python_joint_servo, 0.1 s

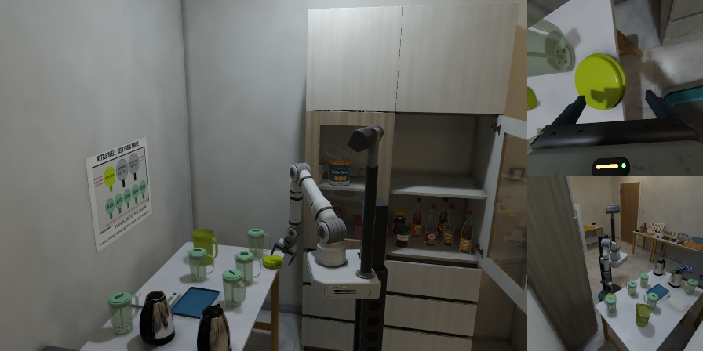R joints 68 53 124 -32 -23 -107, 281 -431 62, 33 -28 -90, -87 27 -41, 110. Torso joints 600. Base. Camera 434 1971 1255, -2 -96 -27, -100 2 -1
arm.servo_j([1.192, 0.923, 2.171, -0.555, -0.408, -1.870])
arm.gripper.move(0.110)
torso.move(0.600)
base.move(0.000, 0.000, 0.000)

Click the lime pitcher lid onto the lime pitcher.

arm.servo_j([1.100, 0.882, 2.117, -0.392, -0.163, -1.936])
